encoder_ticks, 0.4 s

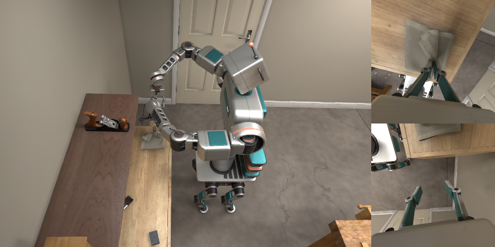R joints 100 40 -105 97 -112 96 109, 557 -240 139, 0 0 -100, 99 13 0, 70. L joints 87 1 -97 69 -120 99 43, 570 -29 78, 0 0 -100, 10 -100 0, 7. Torso joints 355. Camera 464 1065 1474, -6 -64 -76, -100 3 6
3187,2499,848,3153,772,3142,3291,70,3037,2064,942,2829,680,3170,2535,7,355

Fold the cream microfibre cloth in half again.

3187,2499,848,3153,772,3142,3291,70,3013,2050,933,2804,673,3151,2536,0,355
